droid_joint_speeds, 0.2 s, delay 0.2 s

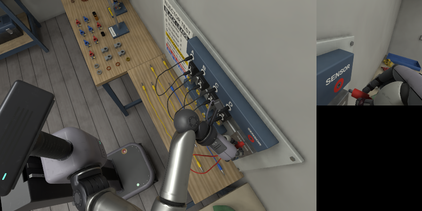R joints 130 46 74 98 59 107 -43, 562 -252 1231, 64 -11 -76, 0 -99 14, 3, tips 13 28 104, 13 51 105, 6 38 54, -8 36 48. Torso joints 777. Base. Camera 342 -254 1819, 10 38 -92, 89 -44 -8

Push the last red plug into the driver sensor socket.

[0.14, -0.18, -0.28, -0.26, 0.13, -0.23, -0.01, 1.00, 0.000, 0.000, 0.000, 0.000, 0.000, 0.000, 0.000, 0.000, 0.000, 0.000, 0.000, 0.000, -0.003, 0.000, 0.000, 0.00]
